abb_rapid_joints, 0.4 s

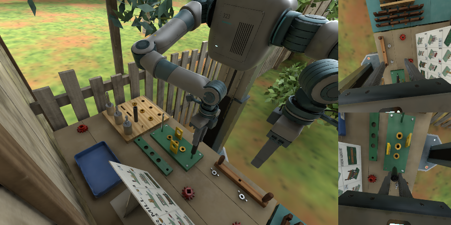R joints 71 -2 -95 98 -110 88 12, 441 147 141, 0 0 -100, -100 0 0, 24. L joints 87 71 -88 129 89 -90 -32, 448 369 295, 0 -1 -100, 100 0 0, 70. Torso joints 875. Base. Camera 869 351 683, -55 -51 -66, -73 68 9
T_ROB_R: MoveAbsJ [70.9,-2.2,-95.4,98.0,-109.9,88.3,11.7], vmax, fine, tool0;
T_ROB_R: g_MoveTo 23.5;
T_ROB_L: MoveAbsJ [86.9,71.4,-88.1,129.4,88.6,-89.6,-32.2], vmax, fine, tool0;
T_ROB_L: g_MoveTo 70.2;
Set_torso [874.8];
Set_base [0.0,0.0,0.0];

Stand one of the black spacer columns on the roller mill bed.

T_ROB_R: MoveAbsJ [67.2,-2.3,-98.6,94.5,-113.7,84.7,9.9], vmax, fine, tool0;
T_ROB_R: g_MoveTo 0.0;
Set_base [0.0,0.1,0.0];
